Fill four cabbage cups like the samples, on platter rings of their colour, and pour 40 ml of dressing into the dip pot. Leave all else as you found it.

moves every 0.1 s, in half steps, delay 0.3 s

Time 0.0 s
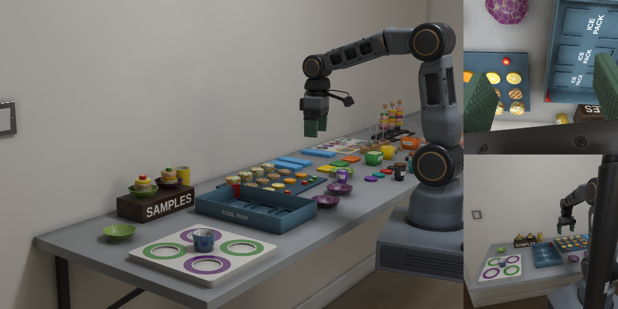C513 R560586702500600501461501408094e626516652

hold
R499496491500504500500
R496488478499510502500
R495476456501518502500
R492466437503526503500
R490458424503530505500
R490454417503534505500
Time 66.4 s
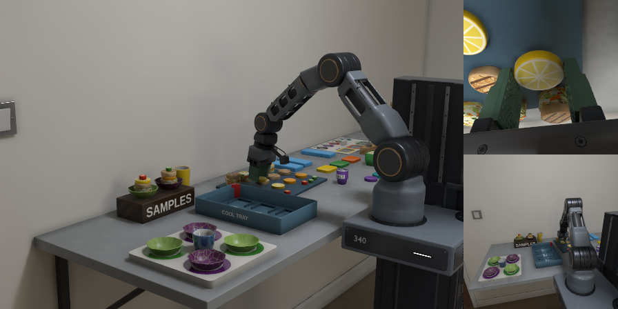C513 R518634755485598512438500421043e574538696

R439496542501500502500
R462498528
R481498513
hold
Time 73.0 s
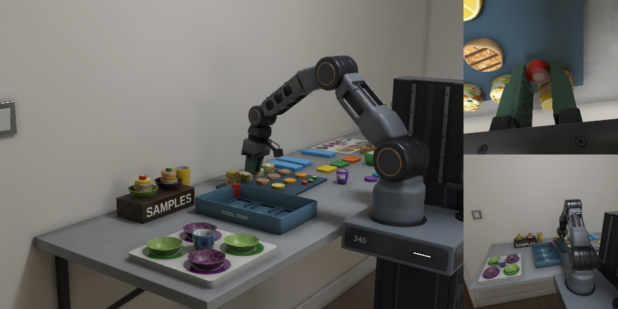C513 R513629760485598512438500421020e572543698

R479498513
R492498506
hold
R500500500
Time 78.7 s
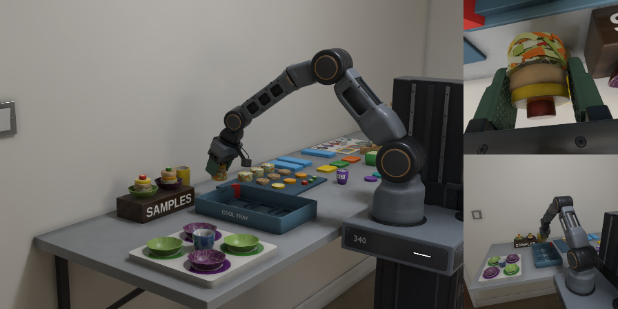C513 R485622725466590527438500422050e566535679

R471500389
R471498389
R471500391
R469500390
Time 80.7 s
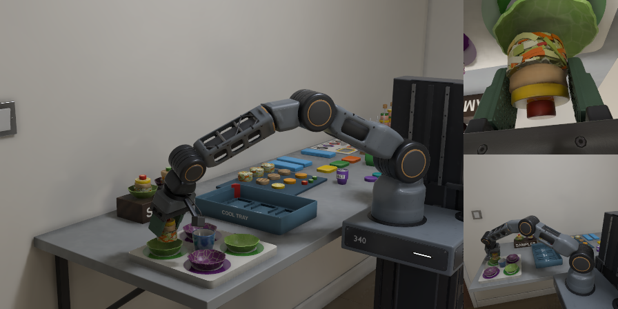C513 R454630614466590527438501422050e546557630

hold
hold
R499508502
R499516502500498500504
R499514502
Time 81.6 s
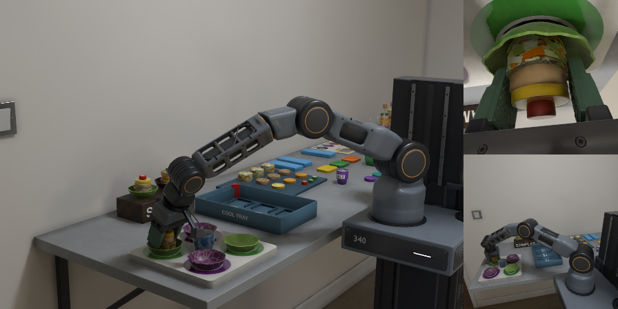C513 R454635614466590527439500421050e545561629

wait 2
R500488500
R500474500500500500497
R503454505
R508446515498500499500
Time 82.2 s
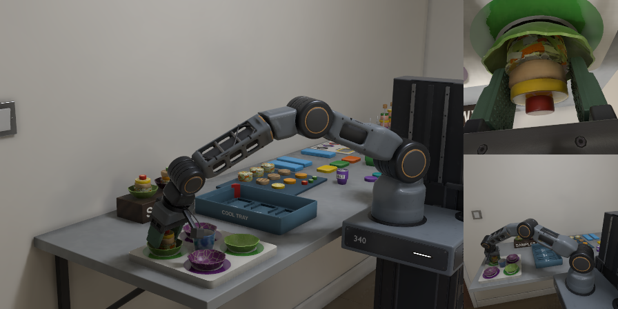C513 R454635614466590527439500421054e545561629

R522454538
R536474561499502498500
R547490579497502495500
R554498590497500495500
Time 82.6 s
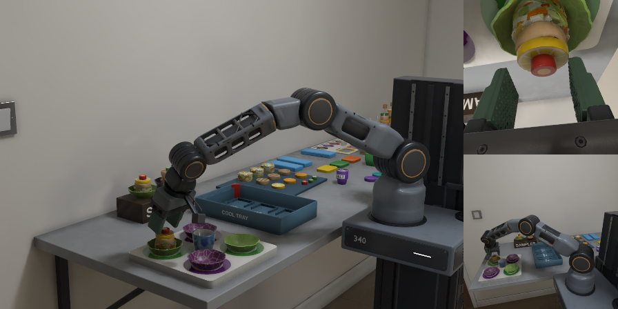C513 R455626616466590526439499421051e547556630

R558500597497500497500
R558502597497500497500
R557502595497500495500
R557504595497500495500
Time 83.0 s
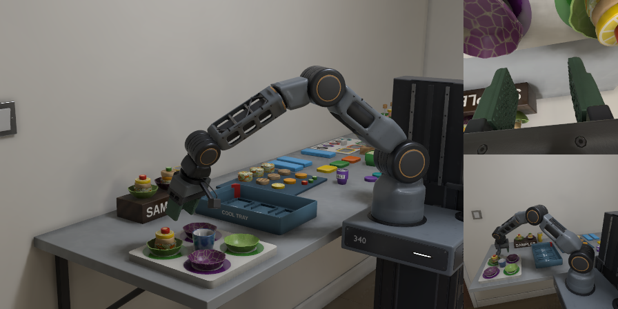C513 R465624633468592525439500421051e554543638

R557502595497502495500
R555502594497502495500
R555504594497500495500
R556504597497500495500
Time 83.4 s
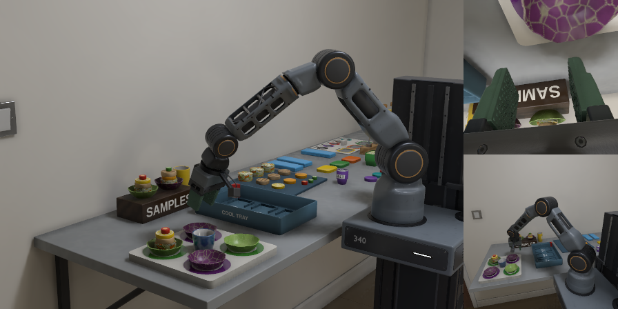C513 R478625654471593522439499421051e562533648

R557502595497500495500
R555502594497500495500
R556504597497500495500
R557504595497502495500
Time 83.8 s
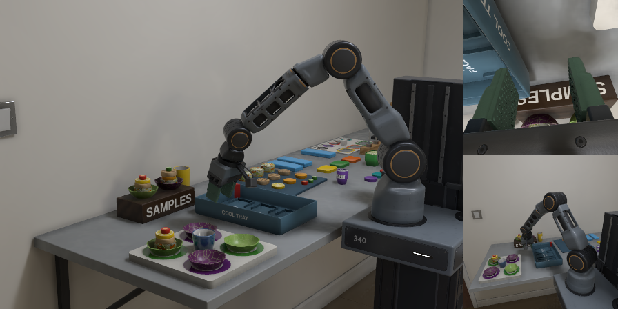C513 R490625674474594520439500421051e569528657

R557502595497502497500
R555502594497500497500
R556504597497500495500
R555504594
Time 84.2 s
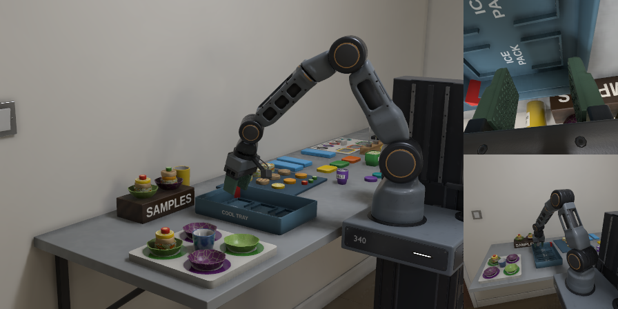C513 R502626694477596517438499421051e575525665

R556504597499500496500
R555504594497500495500
R555506594497500495500
R555510594497500495500
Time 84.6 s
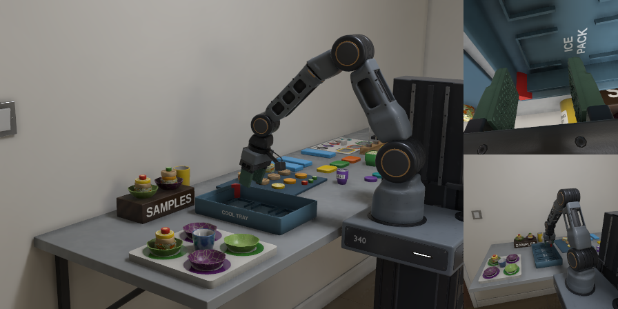C513 R514627714479597515438499421051e579525673

R551522587
R544534574499500496500
R534536554
R519528533
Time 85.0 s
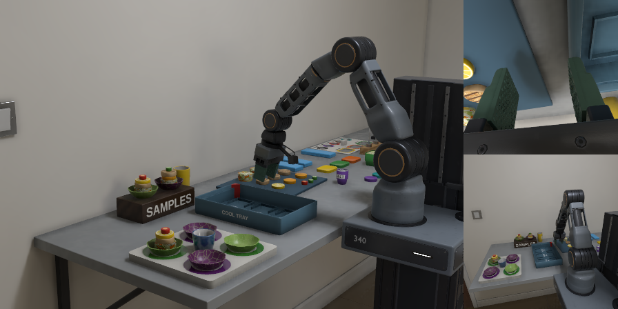C513 R526629734482598513439499421051e582527682

R508516515
hold
R500500500
hold
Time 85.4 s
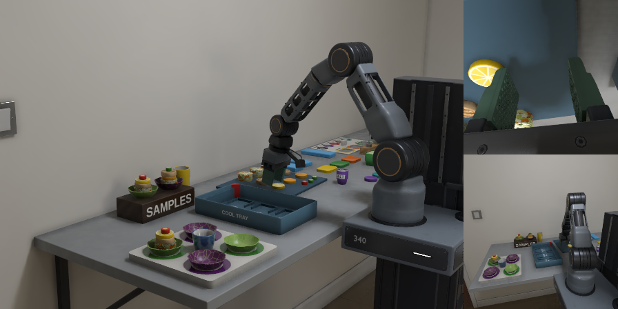C513 R532635745484598512439500421051e581531690

R500500500498500499500
R500500500
B496500500
B485500500
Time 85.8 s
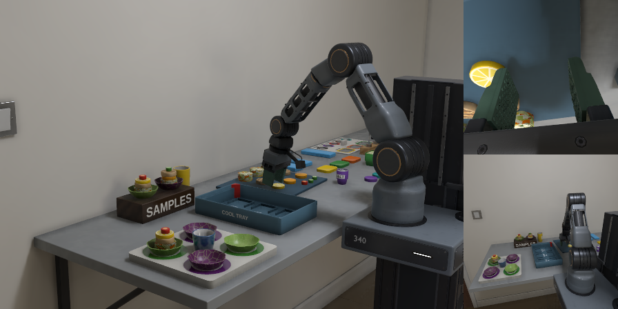C513 R532636745484598512439500421051e581531690

B469500500
B455500500
B447500500
B446500500
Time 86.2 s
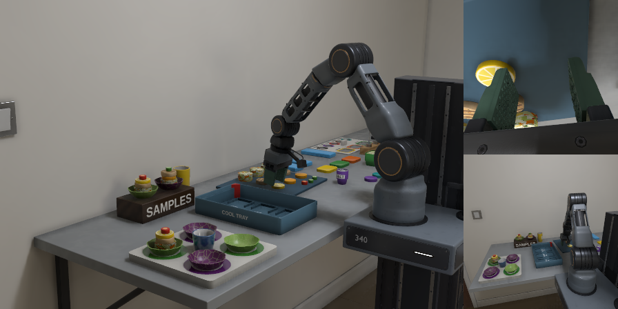C513 R534636748484598512439500421051e582531693

B449500500
B460500500
B475500500
hold
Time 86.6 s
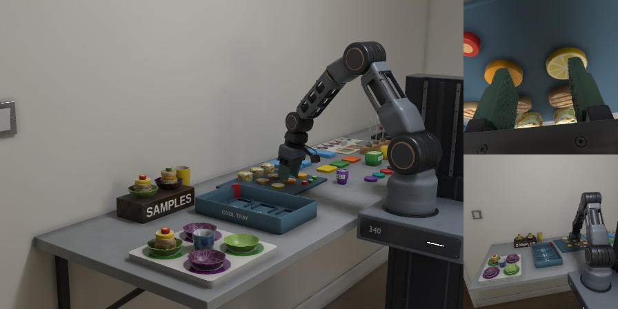C513 R548636765484598512439499421051e595531709

hold
hold
hold
hold
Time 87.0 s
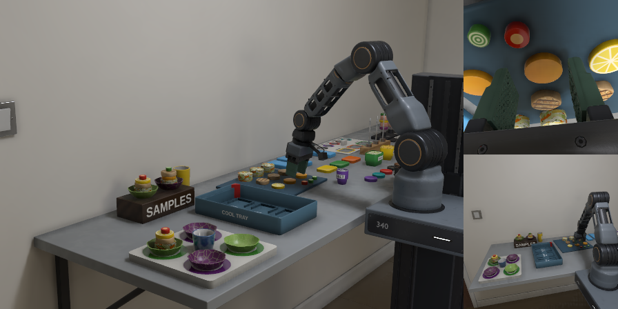C513 R553636772484598511439499421051e602531718

hold
R489504509
R480510519
R474522523
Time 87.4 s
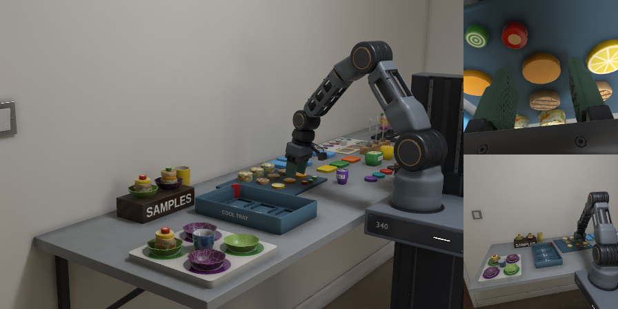C513 R553636772484598512439499421051e602531718

R475528521502500501497
R483530514
R494526505
R500516500
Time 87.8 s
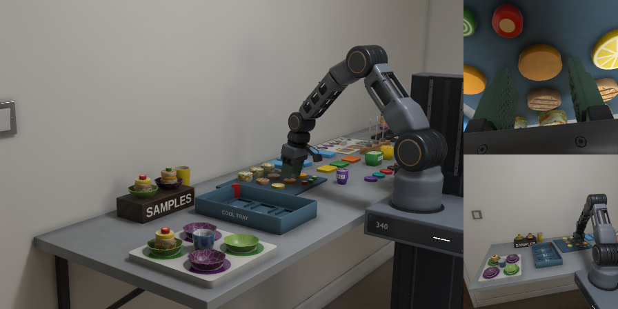C513 R549639776484598512439500421051e599535721

R501504498500500500497
hold
R500500500500500500497
hold
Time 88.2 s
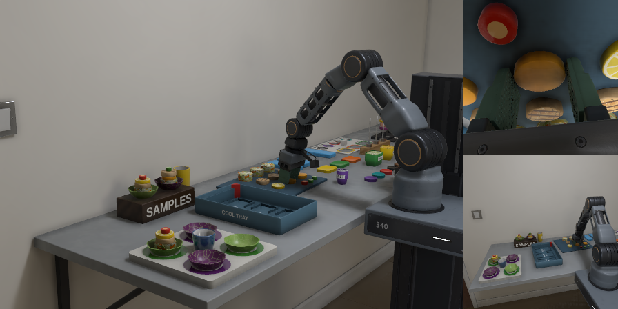C513 R548643777484598512439500421045e597538724

R500500500
R500500500500500500497
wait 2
R498484501
R492468506
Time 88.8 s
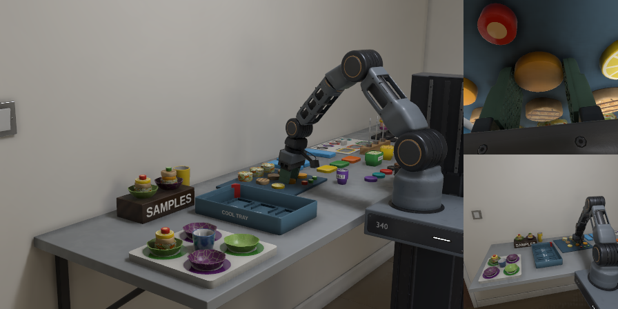C513 R548643777484598512439500421041e597538723

R474458515
R461460524
R461472524
R469484518
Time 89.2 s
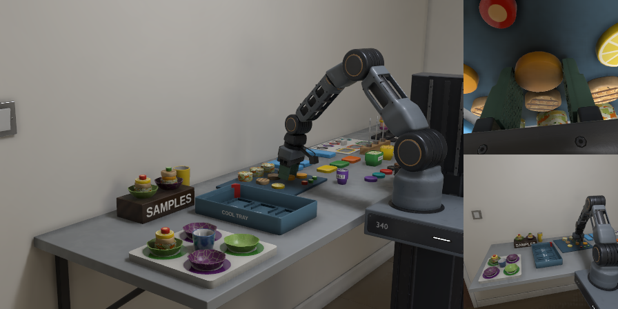C513 R546639778484598512438500421041e597537723

R482492511
hold
hold
hold
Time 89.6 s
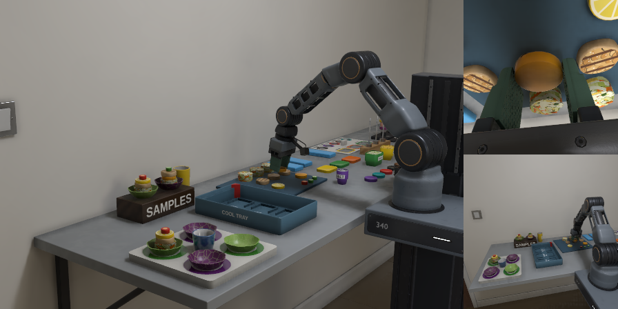C513 R539634782484598512438500421041e595539723

R486498512
R471498527
R457498539
R450496547
R445494550
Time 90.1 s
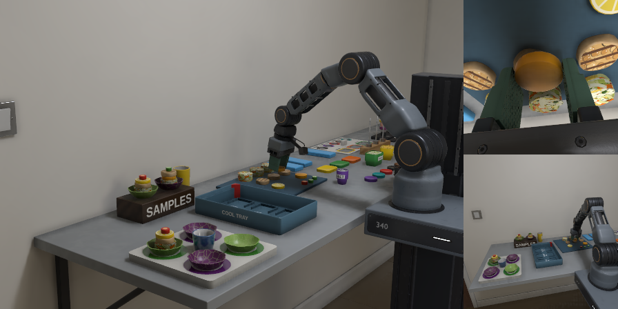C513 R537633784484598513438500421041e593542725

R445496550
R450500545
R460506536
R476516522
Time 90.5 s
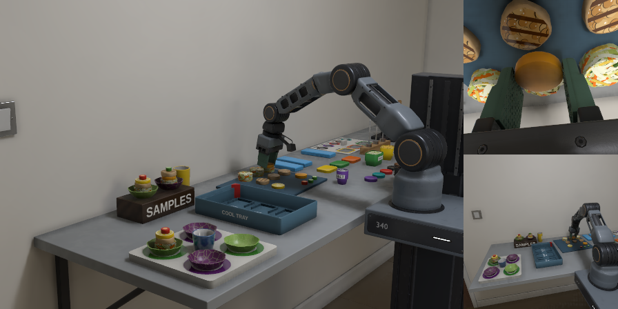C513 R528632793484598512438500421041e588551730

R491526508502500501509
R499520502
R500508500
hold
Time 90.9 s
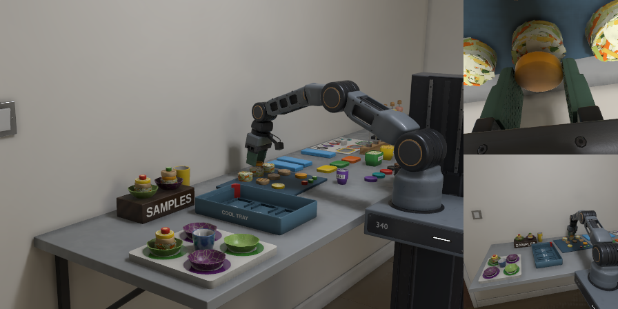C513 R519634801485598512438500421041e583564735

hold
hold
hold
hold
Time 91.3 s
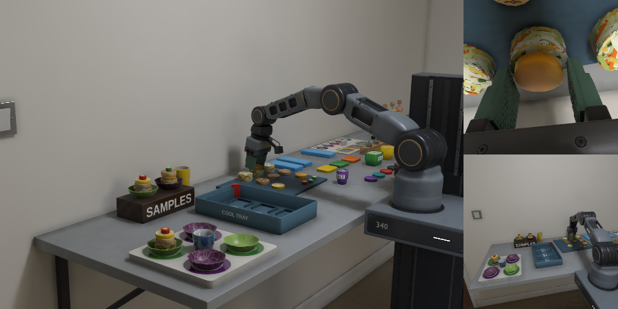C513 R519636801484598513438501421050e583565735

R500488500
R502478499
R514476490
R530484478498500499505
R549492463
R565498453
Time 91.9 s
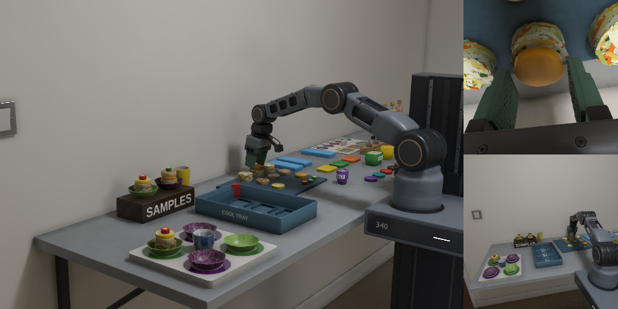C513 R520634801484598513438501421050e583564735

R572504449
R567508454
R551512463
R533510475
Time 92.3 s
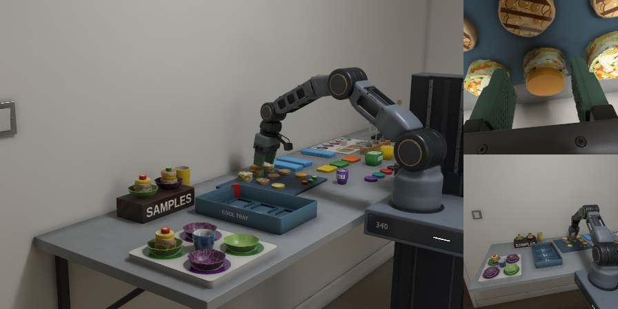C513 R529632794484598512438500421055e589550730

R516506488
R505502497500500500500
hold
hold
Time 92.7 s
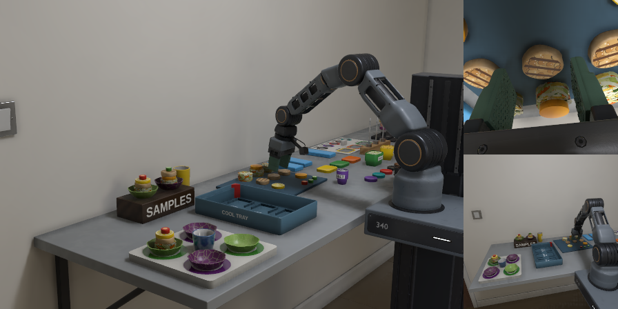C513 R540634786484598512438500421055e595541725

R487506509
R476512518
R470524522
R473530519500500500497
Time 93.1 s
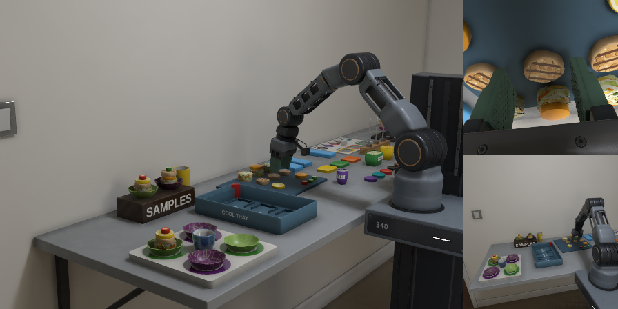C513 R541635786484598512438500421055e595541726

R482532511500500500496
R493530504
R500518500
R502506501500500500497
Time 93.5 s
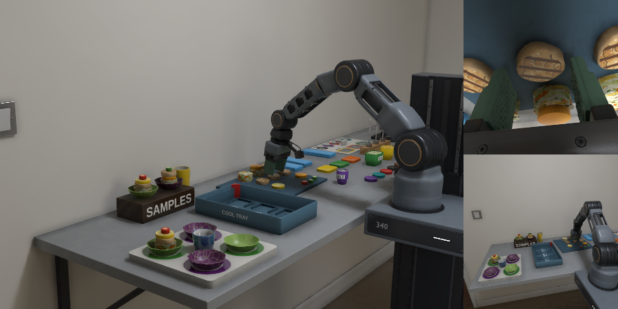C513 R535639789485598512438500421055e591547729

hold
R500500500500500500497
hold
hold
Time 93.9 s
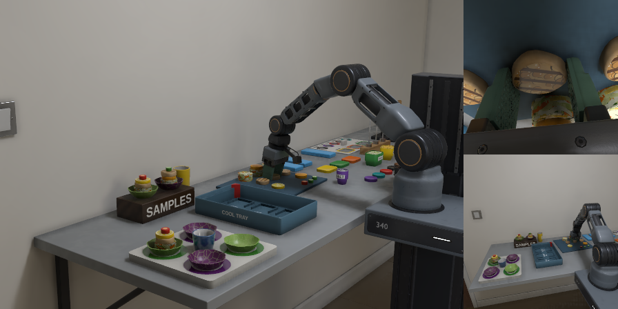C513 R534643790485598512438500421048e590550730

R500484500
R500468500
R497452503
R489448507
